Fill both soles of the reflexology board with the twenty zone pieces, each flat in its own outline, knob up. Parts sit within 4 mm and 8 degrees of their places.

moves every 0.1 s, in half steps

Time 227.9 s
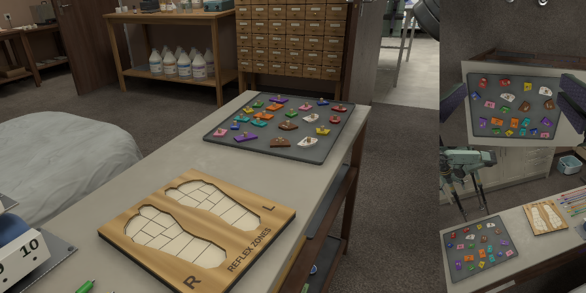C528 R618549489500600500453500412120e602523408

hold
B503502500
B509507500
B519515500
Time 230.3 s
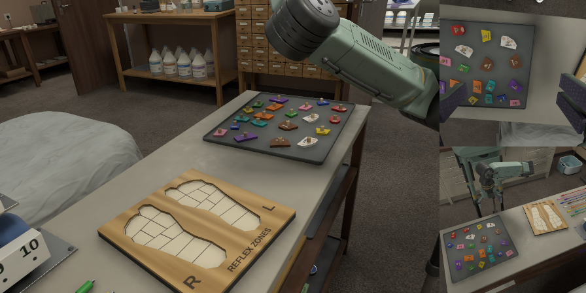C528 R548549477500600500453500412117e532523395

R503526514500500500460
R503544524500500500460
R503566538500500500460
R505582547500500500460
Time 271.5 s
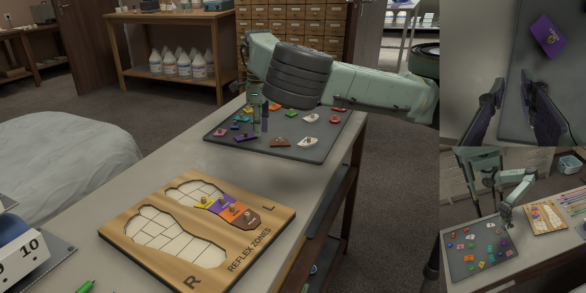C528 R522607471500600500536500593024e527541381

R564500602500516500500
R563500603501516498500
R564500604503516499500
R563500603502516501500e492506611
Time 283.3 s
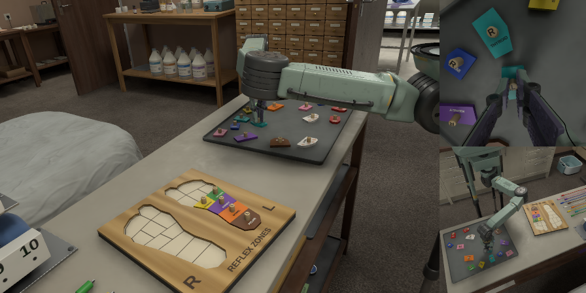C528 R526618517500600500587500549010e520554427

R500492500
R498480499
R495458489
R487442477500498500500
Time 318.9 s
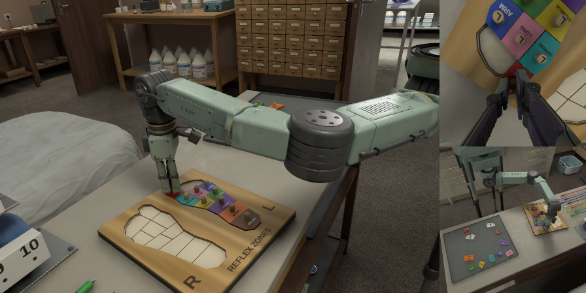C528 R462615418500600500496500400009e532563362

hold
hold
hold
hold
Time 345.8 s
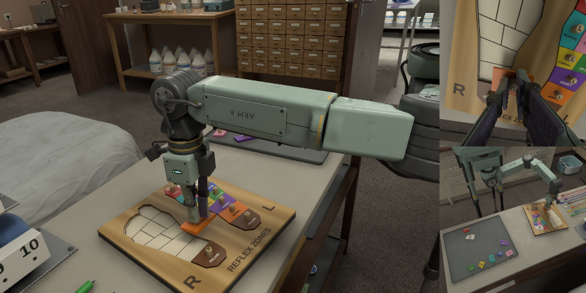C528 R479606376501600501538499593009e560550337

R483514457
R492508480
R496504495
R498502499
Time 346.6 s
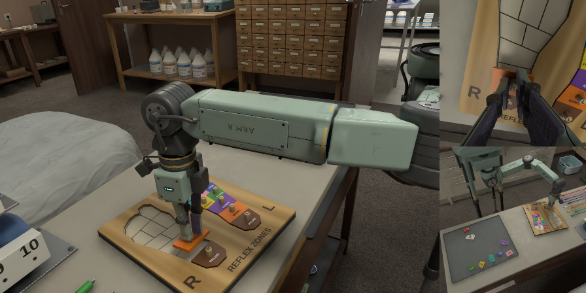C528 R476609370500600500537500593009e560551336

R500522500
R500524500
R500522500
R500516500
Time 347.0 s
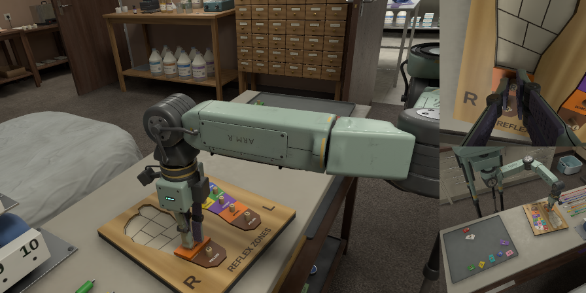C528 R476614370500600500538500593009e560554336

R500512500
R500508500
hold
hold
hold
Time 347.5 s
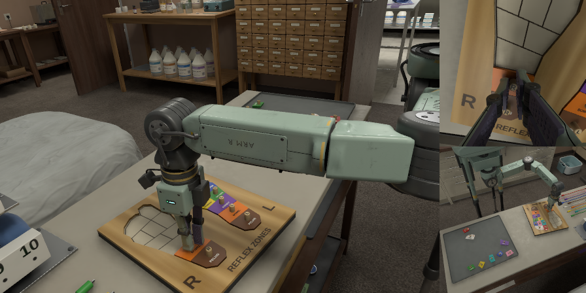C528 R476615370500600500538500593009e560555336

R500500500500500500510
hold
hold
hold
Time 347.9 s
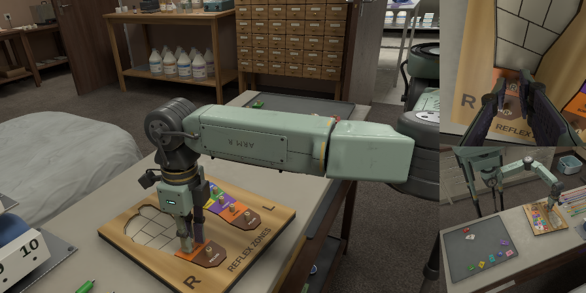C528 R476615370500600500538500593019e560555336

R500496500
R502488501
R503474507500498500504
R506460519500494500500
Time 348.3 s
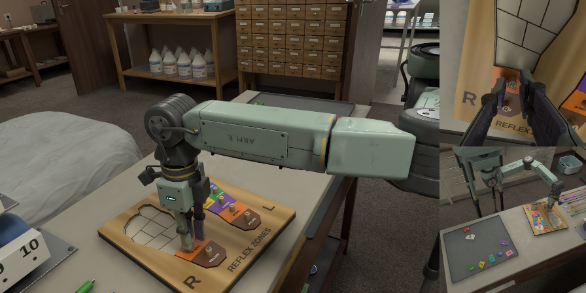C528 R476612371500600500537500593021e560553336

R512462542500490500500
R522476568500484500500
R530490591501476498500e484492513
R533498607501472498500
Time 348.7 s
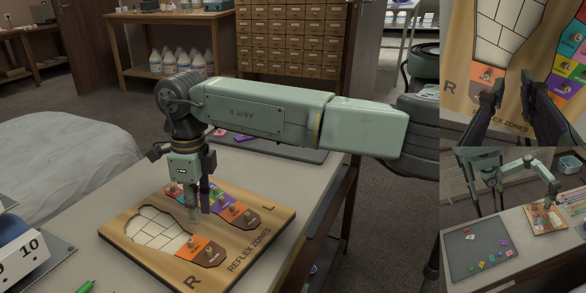C528 R481606384500600500526500597023e558549338

R536502614500470500500
R538500618500470500500
R538500615501470498500
R536500614501468498500
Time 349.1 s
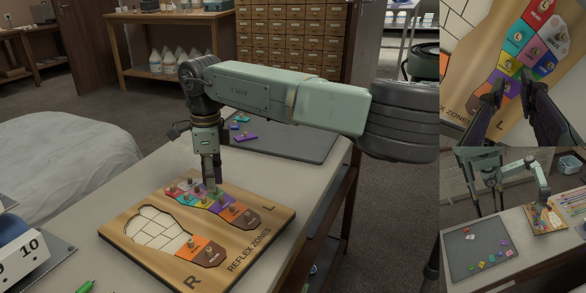C528 R488607409500600499504501600023e551546344

R538500615500468500500
R538500618502468501500
R538500615502470501500
R536500614501470498500
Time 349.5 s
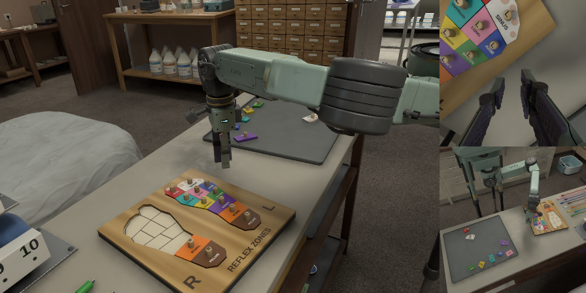C528 R496607434500600499481501598023e541541356

R536500614501470498500
R536500614502470501500e452506574
R538500615502468501500e449524579
R538500615503468499500e455514588
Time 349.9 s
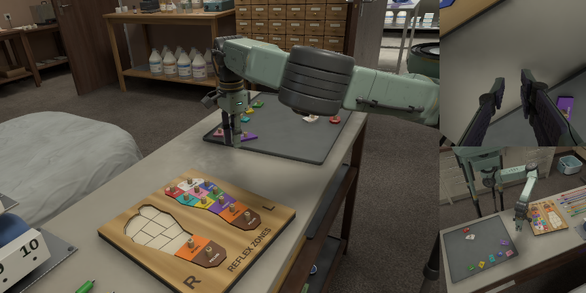C528 R503607456500600499462500592023e530541373

R537502612501470498500e466496593
R539508614500470500500e470496601
R532516599502474501500e478500589
R524524582502478501500
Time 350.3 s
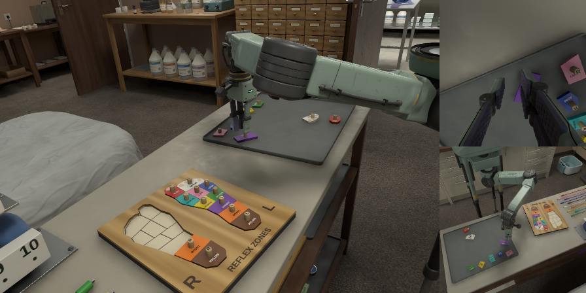C528 R511609483500600499441501580023e524541394

R514522553502486501500
R510516531502492501500
R504510512
R501504503
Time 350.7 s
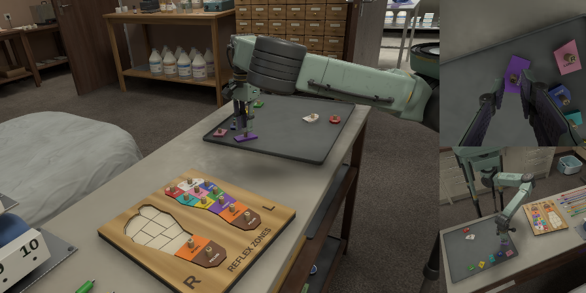C528 R513612491500600500435500576023e522542401

hold
hold
R500506500
R500512500
R500518500
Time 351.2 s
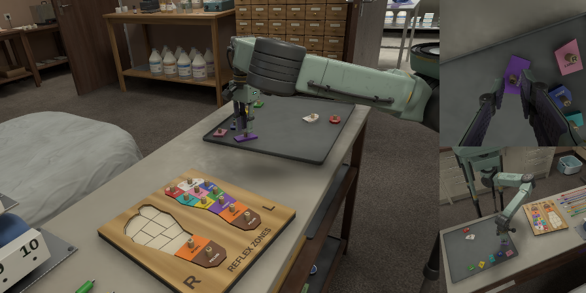C528 R513614491500600500435500576023e522542401

R500522500
R500520500
R500512500500500500476
hold
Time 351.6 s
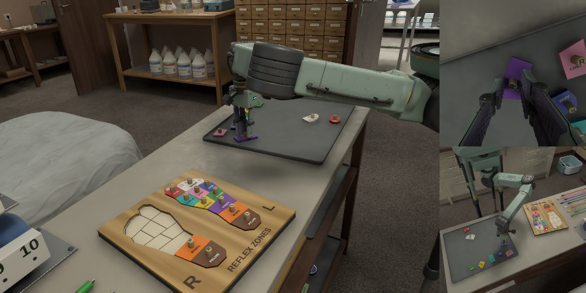C528 R513617491500600500435500576023e521544402

hold
hold
hold
hold
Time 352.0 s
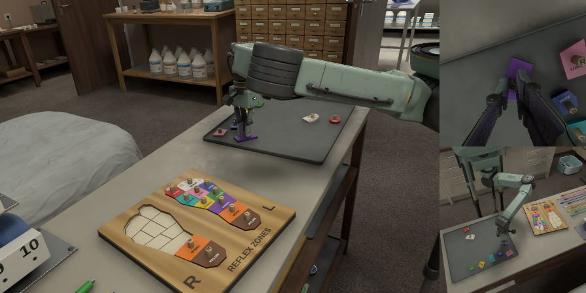C528 R513618491500600500435500576010e521544402

hold
R500490500
R499478497
R495454487500508500500
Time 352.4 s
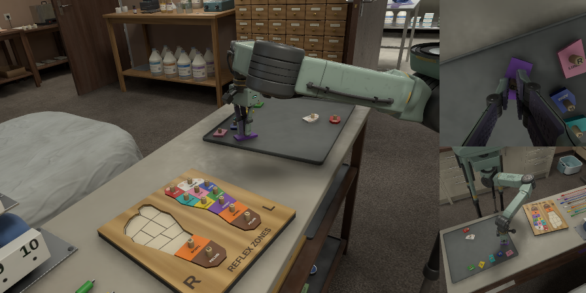C528 R513615491500600500435500576009e522543401

R489438473500518500500
R478446447500534500500
R468468423498550499500
R460486403498564499500
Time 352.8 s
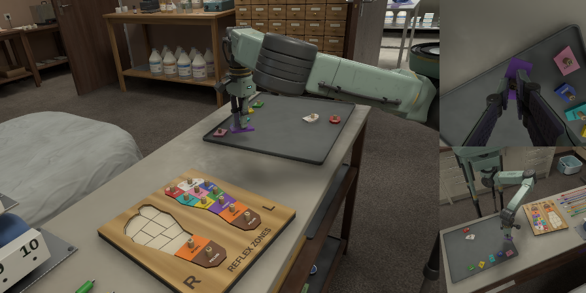C528 R509605480499600500455500589009e525540391

R457496396498570499500
R454500389500574500500e523536406
R454500389500574500500
R454500389498574499500
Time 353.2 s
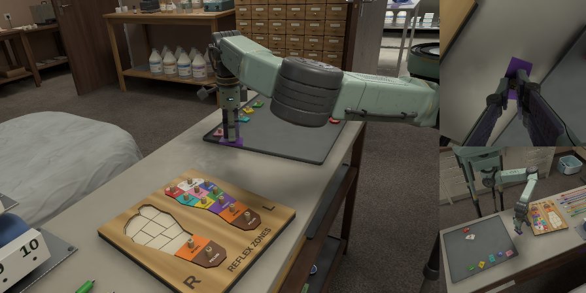C528 R500604457500600501506499600009e530546371

R454500389498574499500
R454500389500576500500
R454502389499574502500
R454500386499576502500
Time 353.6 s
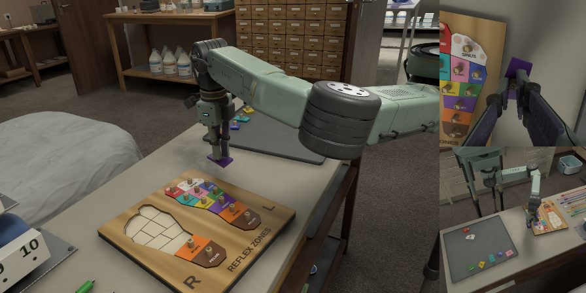C528 R491604432500600501557499582009e538552356

R455500392499574502500
R453500388497576501500
R454500389498574499500
R455500392500572500500
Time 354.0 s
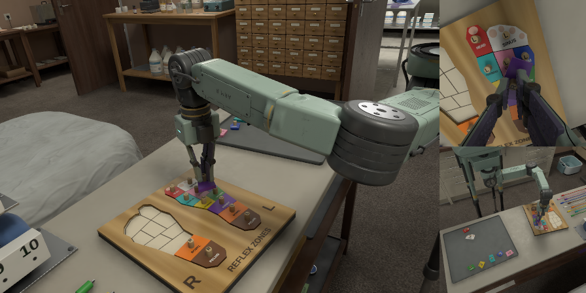C528 R481604409501600500592499540009e546556347

R454500389499574502500
R455502392499574502500
R457504396499572502500
R463510412499560502500
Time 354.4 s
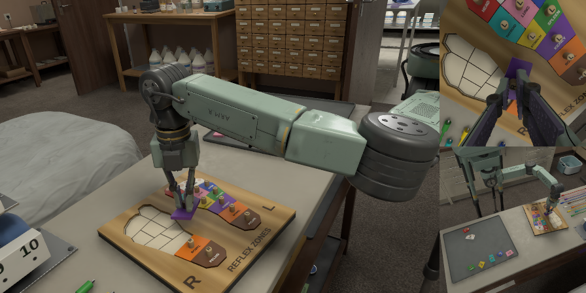C528 R472605385500600501599500488009e550559342

R471516432497546501500
R484516460497530501500
R491510482499516502500
R497504493
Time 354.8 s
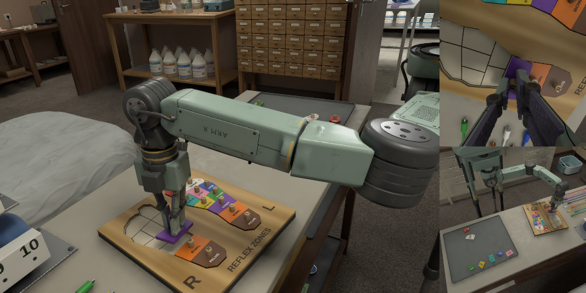C528 R468607375500600500593500464009e551560341

hold
hold
hold
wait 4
R499508502500502500500
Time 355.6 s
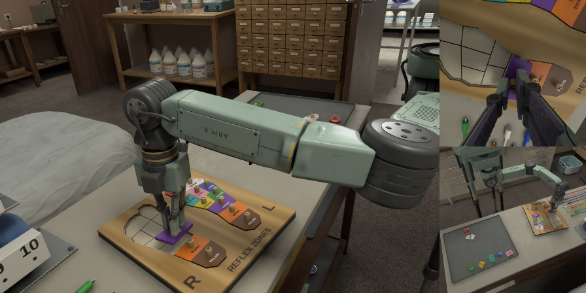C528 R468608375500600500593500464009e551560341

R499516502500504500500
R499522502500504500500
R500522500
R500520500
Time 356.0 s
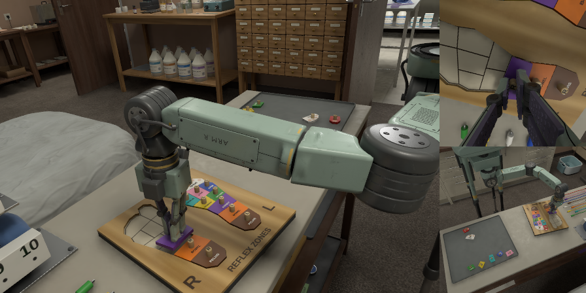C528 R468611375500600500592500462009e551562341

R500516500
R500512500
R500508500
R500504500
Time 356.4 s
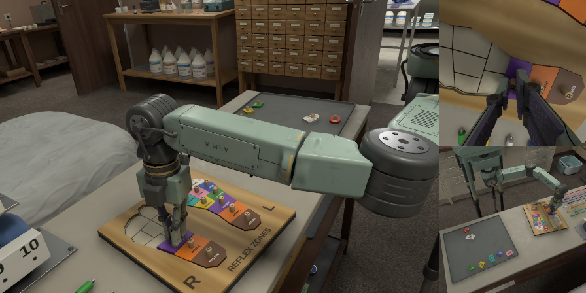C528 R468614375500600500593500462009e551564341

hold
hold
R500500500500500500510
hold
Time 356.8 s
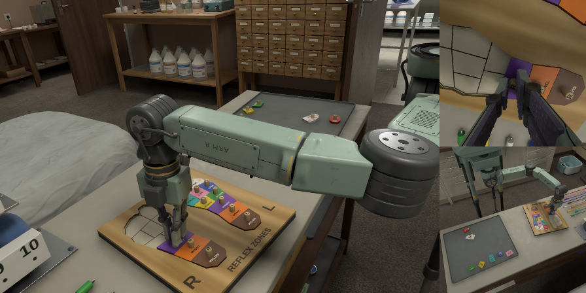C528 R468615375500600500593500462013e551564341

hold
hold
R500498500
R500492500
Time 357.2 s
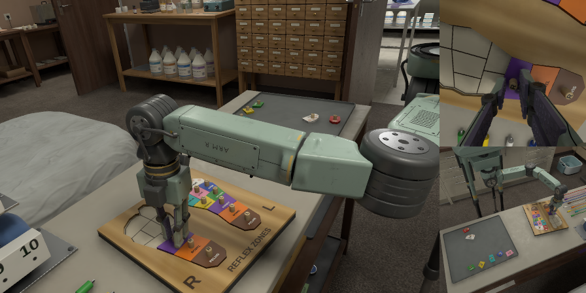C528 R468614375500600500593500462019e551564341

R501482503500500500504
R504468515
R510460531501498498500
R519470557500494500500
